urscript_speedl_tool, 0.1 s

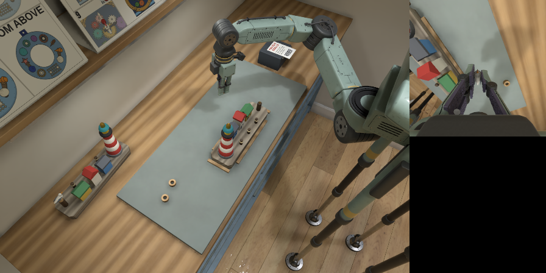R 62 831 808, 0 100 0, -47 0 88, 14. Base. Camera 977, 0 82 57, 100 1 0

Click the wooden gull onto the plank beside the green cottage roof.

speedl(in_tool([-0.175, -0.069, -0.133, -0.06, -0.03, -0.51]), a=5)
rq_move(255)
set_base([0.000, 0.000, 0.00])
